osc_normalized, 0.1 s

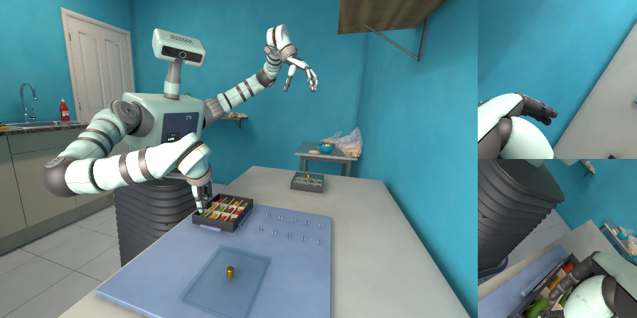R 461 -228 50, -2 4 -100, -39 92 5, 7, tips 13 25 104, 13 53 106, 5 37 62. L 562 159 378, 0 0 -100, -100 0 0, 81, tips 13 10 103, 18 -89 104, 3 -90 105. Camera 868 -657 329, -55 80 -24, 82 57 2

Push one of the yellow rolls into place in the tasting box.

[-0.002, 0.001, 0.032, 0.000, 0.000, -0.017, 0.82, 0.000, 0.000, 0.000, 0.000, 0.000, 0.000, 0.000, 0.000, 0.000, 0.000, 0.000, 0.000, 0.000, 0.000, 0.000, -1.00, 0.000, 0.000, 0.000, 0.000, 0.000, 0.000, 0.000, 0.000, 0.000]
